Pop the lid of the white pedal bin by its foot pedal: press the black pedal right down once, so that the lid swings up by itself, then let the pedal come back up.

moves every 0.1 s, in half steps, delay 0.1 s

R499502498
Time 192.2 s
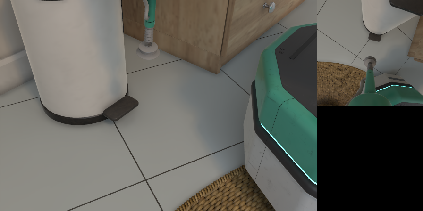C542 R494582380494599513537490592040e545453369

R499504498500500500500
R497512504499500503500
R492526511498500505500
R487542518496498511500
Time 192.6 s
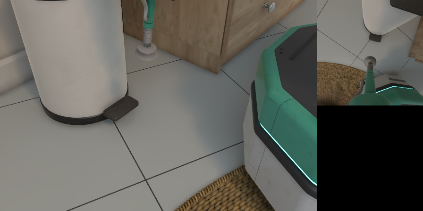C542 R493584381493599513538491592040e545453369

R483554524494496514500
R480562528493496517500
R484570526493498521500
R492576520492496524500
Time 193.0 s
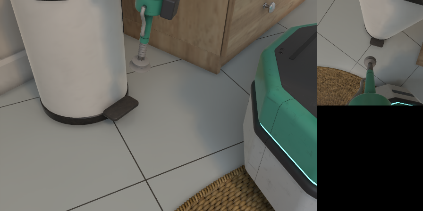C542 R489596387482598507536500593040e541460375

R494572532494496528500
R493562539497500530500
R504560525499500530500
R506552526500500527500
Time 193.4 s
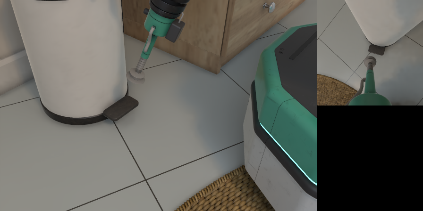C542 R486609396462593502534511594040e537470385

R508542525499500525500
R508532521498502523500
R508524516498502519500
R508516512500502513500
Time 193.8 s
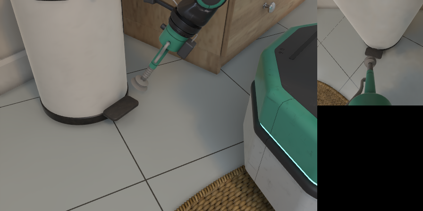C542 R488618401447585501531519593040e536481393

R506510508500500509500
R502506504501500506500
Re515500508
hold
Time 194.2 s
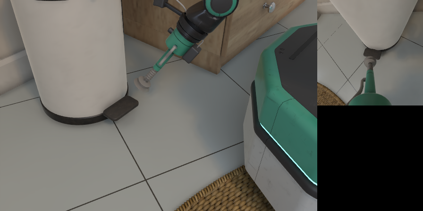C542 R489619403442581501531521593040e537485396

R501500497502500499500
hold
R494510501
R482522505
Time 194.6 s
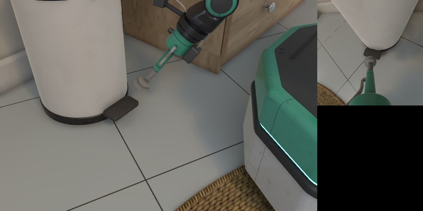C542 R489619402442581502531520593040e537485395

R471536505
R462548508
R457552508
R460550505
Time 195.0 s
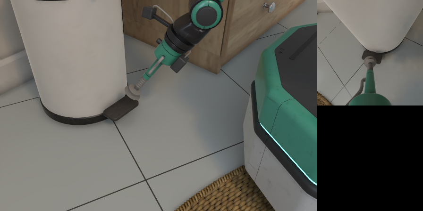C542 R481628404442582501531520593040e535493396

R466544504
R474542502
R482542500
R495544498
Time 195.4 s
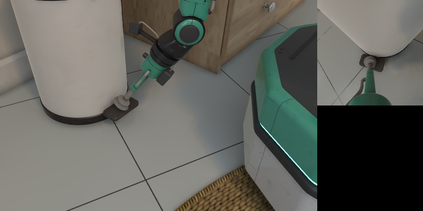C542 R474637405442581502530520593040e534504395

R505550497
R513556495
R520562495
R529564495
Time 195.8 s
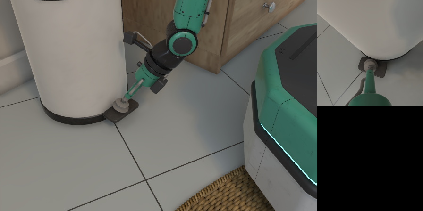C542 R471643405441581502530520593040e534512394

R529556495
hold
hold
R525524496
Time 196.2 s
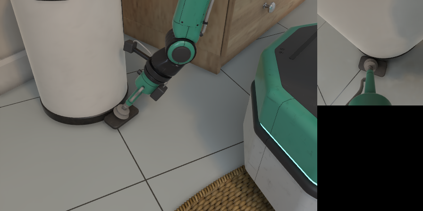C542 R471648405442581502530519593040e534518394

hold
hold
R525512496
R525494496
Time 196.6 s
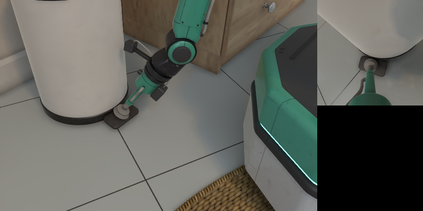C542 R471648405442581502531519593040e534518394

R519472497
R505452497
R506442499
R521442496
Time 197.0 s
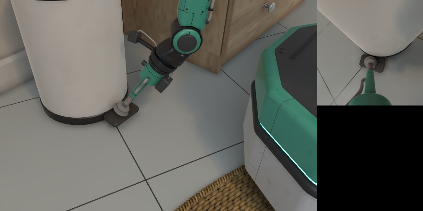C542 R474640405442582502531520593040e534510395

R536438495
R547432496
R556426496
R560422494
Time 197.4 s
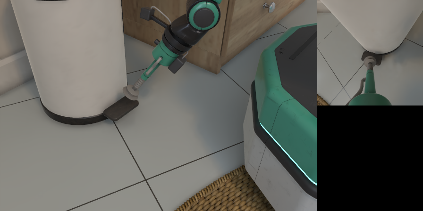C542 R483625405442581502531520593040e535494396

R555428493
R544442494
R528466497
R513488498
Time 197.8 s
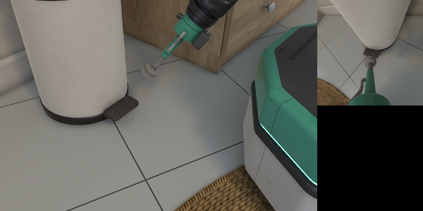C542 R494610404442581502531520593040e541477396

hold
hold
hold
hold
